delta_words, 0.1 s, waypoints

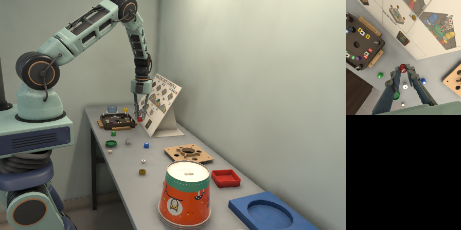R -134 430 1287, 0 100 0, 99 0 -17, 21. Base. Camera 543, 2 31 95, 100 -7 0

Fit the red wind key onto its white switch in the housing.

R left 42 down 2 away 35 tipaway 0 close 5 B500500500
